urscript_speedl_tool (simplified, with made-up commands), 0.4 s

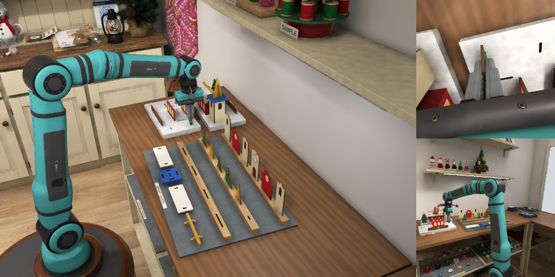R -93 827 1460, 0 100 0, -92 0 -39, 4. Base. Camera 893, -1 54 84, 100 2 0

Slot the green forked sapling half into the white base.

speedl(in_tool([-0.002, 0.001, 0.025, 0.00, 0.00, 0.00]), a=5)
rq_move(255)
set_base([0.000, 0.000, 0.000])
